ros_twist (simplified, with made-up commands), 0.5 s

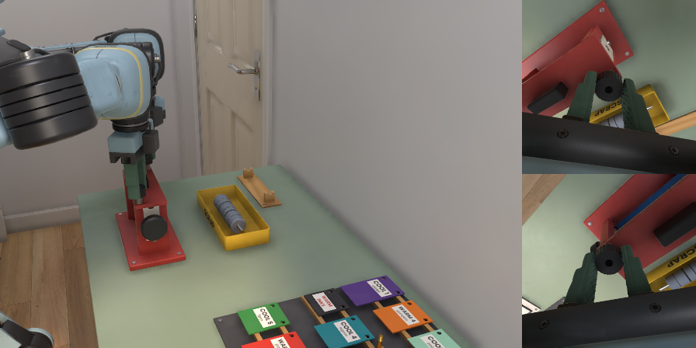R 420 -38 955, 0 0 -100, 21 98 0, 28. L 418 122 954, -1 0 -100, 50 87 0, 29. Base. Camera 563 -939 1381, 9 91 -41, 100 -10 0

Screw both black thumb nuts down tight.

right_twist: {linear: {x: -0.001, y: 0.000, z: -0.001}, angular: {x: 0.00, y: 0.00, z: -0.21}}
right_gripper: {position: 0.044}
left_twist: {linear: {x: 0.000, y: 0.001, z: -0.001}, angular: {x: -0.01, y: -0.01, z: -0.21}}
left_gripper: {position: 0.042}
cmd_vel: {linear: {x: 0.000, y: 0.000}, angular: {z: 0.000}}
